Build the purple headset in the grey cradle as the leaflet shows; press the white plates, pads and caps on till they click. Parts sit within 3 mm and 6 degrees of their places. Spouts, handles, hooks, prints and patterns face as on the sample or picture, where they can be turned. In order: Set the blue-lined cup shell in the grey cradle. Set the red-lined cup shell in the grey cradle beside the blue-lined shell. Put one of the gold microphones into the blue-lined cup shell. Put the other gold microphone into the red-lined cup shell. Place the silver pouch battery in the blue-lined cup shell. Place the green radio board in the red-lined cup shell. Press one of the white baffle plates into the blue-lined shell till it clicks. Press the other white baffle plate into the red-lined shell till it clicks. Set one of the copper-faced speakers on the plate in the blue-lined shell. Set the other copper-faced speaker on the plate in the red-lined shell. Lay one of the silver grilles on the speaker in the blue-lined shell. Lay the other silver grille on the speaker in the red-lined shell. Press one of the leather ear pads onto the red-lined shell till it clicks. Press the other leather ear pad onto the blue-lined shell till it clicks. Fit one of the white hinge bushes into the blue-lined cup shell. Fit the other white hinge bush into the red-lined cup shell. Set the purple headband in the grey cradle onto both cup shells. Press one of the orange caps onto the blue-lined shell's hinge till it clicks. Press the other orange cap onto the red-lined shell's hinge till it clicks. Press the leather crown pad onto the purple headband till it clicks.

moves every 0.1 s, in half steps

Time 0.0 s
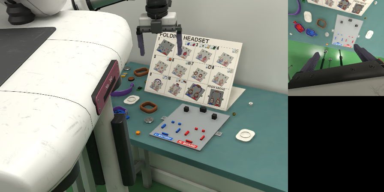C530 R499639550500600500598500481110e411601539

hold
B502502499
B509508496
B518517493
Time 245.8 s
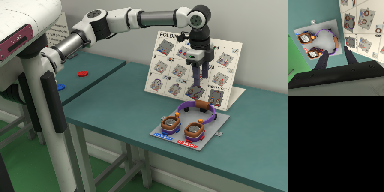C530 R532674562500600500558500582050e446623590

hold
hold
hold
hold
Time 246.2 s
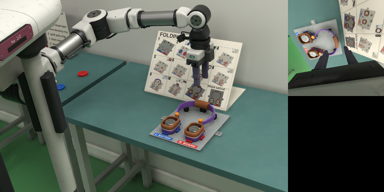C530 R532674562500600500558500582050e446623590

done
